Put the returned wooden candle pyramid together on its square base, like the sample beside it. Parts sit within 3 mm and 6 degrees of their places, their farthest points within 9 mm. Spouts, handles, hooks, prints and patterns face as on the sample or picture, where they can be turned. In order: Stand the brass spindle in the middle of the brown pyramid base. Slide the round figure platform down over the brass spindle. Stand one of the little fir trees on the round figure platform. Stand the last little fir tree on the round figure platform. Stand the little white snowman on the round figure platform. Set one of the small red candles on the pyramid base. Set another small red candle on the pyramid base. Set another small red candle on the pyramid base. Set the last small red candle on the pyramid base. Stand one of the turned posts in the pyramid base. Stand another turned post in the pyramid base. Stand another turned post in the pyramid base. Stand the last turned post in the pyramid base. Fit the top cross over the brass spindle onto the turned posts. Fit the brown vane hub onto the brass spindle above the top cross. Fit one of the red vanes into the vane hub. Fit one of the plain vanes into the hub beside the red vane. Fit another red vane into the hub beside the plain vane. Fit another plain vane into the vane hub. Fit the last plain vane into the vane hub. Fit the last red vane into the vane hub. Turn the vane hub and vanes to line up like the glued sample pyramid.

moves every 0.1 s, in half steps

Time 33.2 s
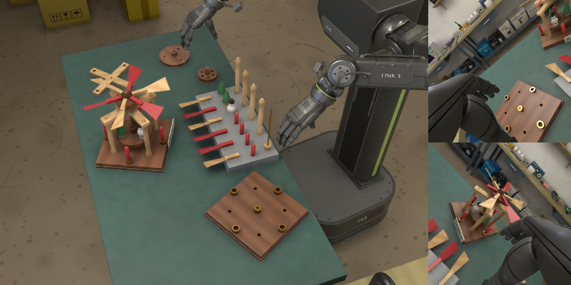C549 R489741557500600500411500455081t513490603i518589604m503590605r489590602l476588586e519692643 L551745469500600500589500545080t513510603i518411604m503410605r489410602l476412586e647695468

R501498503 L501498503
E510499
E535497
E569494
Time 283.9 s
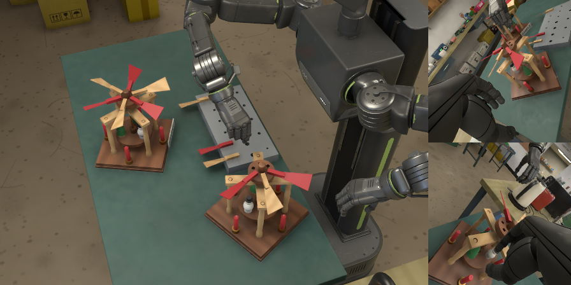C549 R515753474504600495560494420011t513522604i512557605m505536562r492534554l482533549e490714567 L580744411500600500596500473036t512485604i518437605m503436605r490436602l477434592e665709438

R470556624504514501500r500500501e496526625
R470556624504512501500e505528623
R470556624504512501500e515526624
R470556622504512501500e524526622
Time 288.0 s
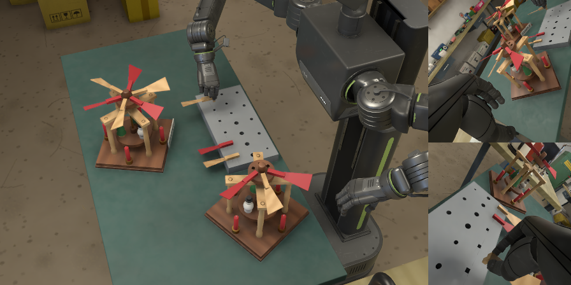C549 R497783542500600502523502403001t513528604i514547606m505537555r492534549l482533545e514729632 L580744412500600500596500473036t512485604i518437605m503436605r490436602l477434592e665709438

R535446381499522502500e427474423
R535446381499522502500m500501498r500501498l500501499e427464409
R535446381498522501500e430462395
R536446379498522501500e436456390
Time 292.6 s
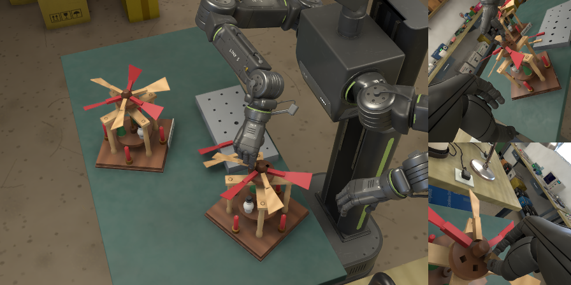C549 R523752450498600498462497408001t513528604i514546606m505538552r491536547l482535543e500705541 L580744411500600500596500473036t512485604i518437605m503436605r490436602l477434592e665709438

R502504501504500499500t504528487i505473485r500500501l500500501
R502510501501500498500t505534482i506467479
R501516502495500497500i506466477
R501520504t507533482i507466478
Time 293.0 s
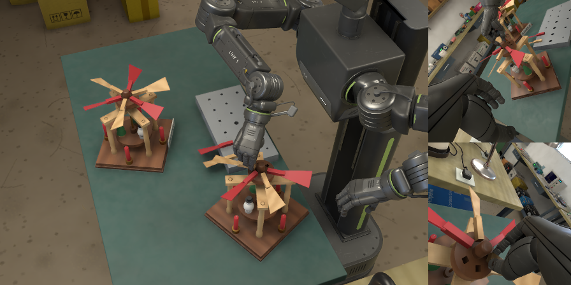C549 R523754449500600498462498408000t512530604i514546606m505538553r491536548l481535543e500705541 L580744411500600500596500473036t512485604i518437605m503436605r490436602l477434592e665709438

R501522504m500500499r500500499l500500499
R501516504
hold
hold
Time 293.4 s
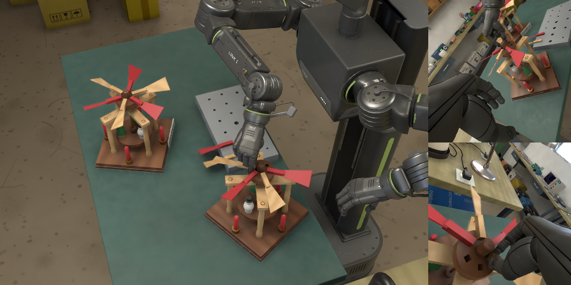C549 R523755450500600496462497408000t512530604i514547606m505538553r491536547l481535542e499707542 L580744412500600500596500473036t512485604i518437605m503436605r490436602l477434592e665709438

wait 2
R501506502t507529485i507468481
R502502501500496500500t507525488i506472485
R500502500500488500500t506522490i505475487
R499502498500478500500t506520492i505477489
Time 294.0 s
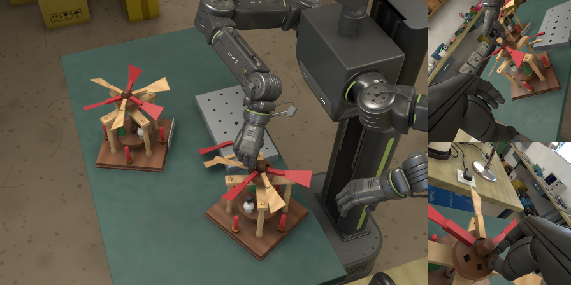C549 R523755449500600496464497407000t512529604i513547606m505538552r491536547l481535542e499707542 L580744411500600500596500473036t512485604i518437605m503436605r490436602l477434592e665709438

R499502496500468500500t505518493i504479491
R500504494500462500500t505518493i504481491
R500504492500456500500t504517494i503482492
R500504492500454500500
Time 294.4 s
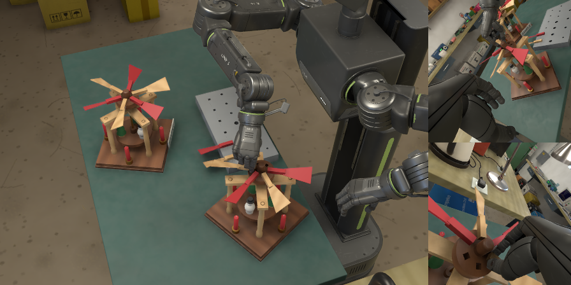C549 R523755448501600497485497401001t514528604i514546606m505538552r491536547l481535542e498710543 L580744411500600500596500473036t512485604i518437605m503436605r490436602l477434592e665709438

R502502492500454500500t503516494i503484493e494526498
R502504494498454499500e495528497
R503502495498454499500t502516495
R504504493498452499500i503485494
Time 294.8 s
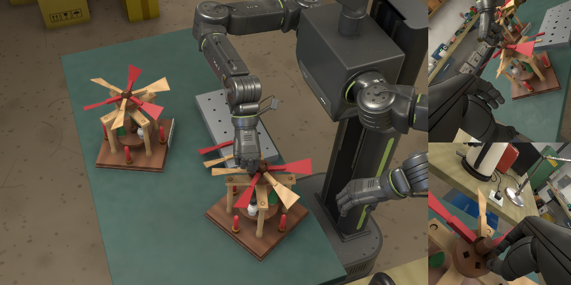C549 R523755447502600497512497401001t514528604i514546606m505538552r491536547l481535542e497715543 L580744411500600500596500473036t512485604i518437605m503436605r490436602l477434592e665709438

R504502493500452500500
R506504493500452500500t502516495e507520479
R505504495500454500500i499483492e510510478
R505504495500454500500e512504476
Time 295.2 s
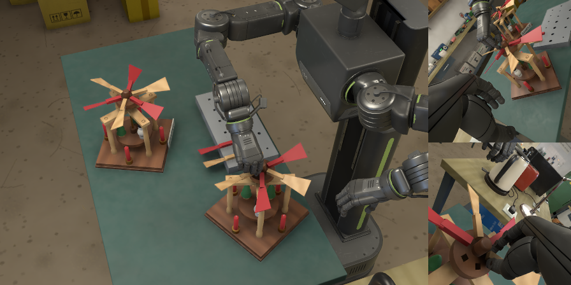C549 R523755445502600498539497408001t515529604i518547606m505538552r491536547l481535542e498719539 L580744411500600500596500473036t512485604i518437605m503436605r490436602l477434592e665709438

R507504496500454500500e515502473
R507504496500456500500
R507502498500464500500i502484494
R504502499500472500500e511506480
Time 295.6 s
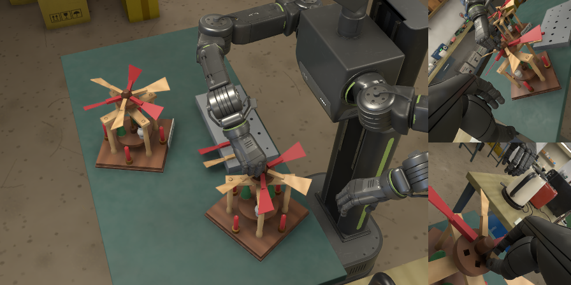C549 R524755444503600499561497421001t515528604i514547606m505538552r491536547l481535542e500720535 L580744411500600500596500473036t512485604i518437605m503436605r490436602l477434592e665710438

hold
hold
hold
hold
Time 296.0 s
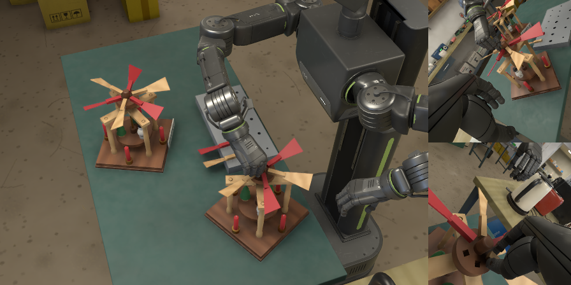C549 R524755444503600499566497425001t515528604i516547606m505538552r491536547l481535542e501719534 L580744411500600500596500473036t512485604i518437605m503436605r490436602l477434592e665709438

hold
R501502502
R501500502t501511496i500486494
R501498502t500504499i499496499
Rt500499500i501501500
R501498502t501499500i502502500
